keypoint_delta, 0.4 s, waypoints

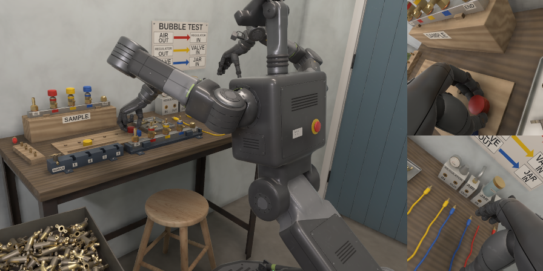R 126 244 1441, 0 100 0, -69 0 73, 96, tips 15 -12 123, 21 106 124, 4 106 125, -13 107 122, -28 104 102. L -265 454 1269, 0 100 0, 100 0 6, 24, tips 15 -27 124, 24 -65 126, 6 -66 125, -10 -40 59, -21 -39 54. Base. Camera 479, 2 35 94, 100 -6 0

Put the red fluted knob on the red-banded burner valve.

R500500500500501500500500500 L510450490485500499515500501t501485495i499508498m500507497r500499497l500499498 B500500500
